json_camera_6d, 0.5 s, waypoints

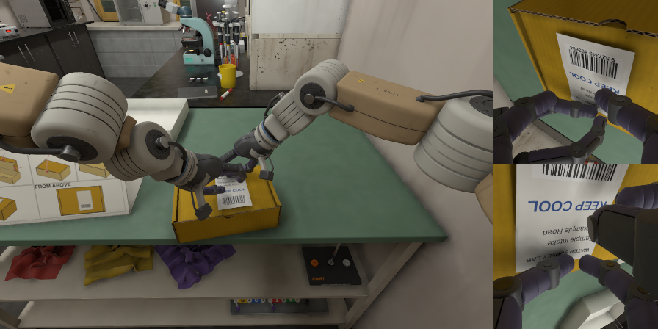R -50 21 569, -59 50 63, -78 -17 -60, 3, tips 0 -9 145, 0 10 146. L -38 44 500, 44 25 86, -83 48 28, 34, tips 0 25 146, 0 -25 147. Base. Head -3 38. Camera 463, 0 -78 -62
{"right": {"position": [-0.050, 0.021, 0.569], "rotation": [0.194, 0.847, -0.495, -0.781, -0.172, -0.601], "gripper": 0.003, "thumb": [0.000, -0.009, 0.145], "index": [0.000, 0.010, 0.146]}, "left": {"position": [-0.038, 0.044, 0.500], "rotation": [0.341, 0.840, -0.421, -0.832, 0.478, 0.280], "gripper": 0.034, "thumb": [0.000, 0.025, 0.146], "index": [0.000, -0.025, 0.147]}, "base": [0.000, 0.000, 0.000], "head": [-0.052, 0.665]}

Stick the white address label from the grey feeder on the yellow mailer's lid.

{"right": {"position": [-0.048, 0.026, 0.572], "rotation": [0.193, 0.843, -0.501, -0.783, -0.175, -0.597], "gripper": 0.018, "thumb": [0.000, -0.024, 0.150], "index": [0.000, 0.011, 0.147]}, "left": {"position": [-0.036, 0.038, 0.536], "rotation": [-0.077, 0.981, -0.179, -0.988, -0.051, 0.142], "gripper": 0.033, "thumb": [0.000, 0.025, 0.146], "index": [0.000, -0.025, 0.147]}, "base": [0.000, 0.000, 0.000], "head": [-0.049, 0.664]}
